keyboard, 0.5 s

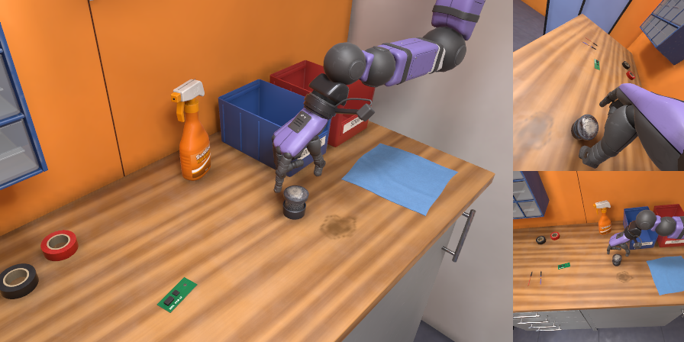R 85 535 711, 6 100 0, -86 5 -51, 51, tips 15 -1 122, 16 95 121, 7 36 87, -9 31 78, -18 32 70. Base. Camera 1501, 0 59 81, 100 -1 0

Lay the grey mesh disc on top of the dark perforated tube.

> r38 k5 j6 z2 thumb -1 0 0 index 0 2 0
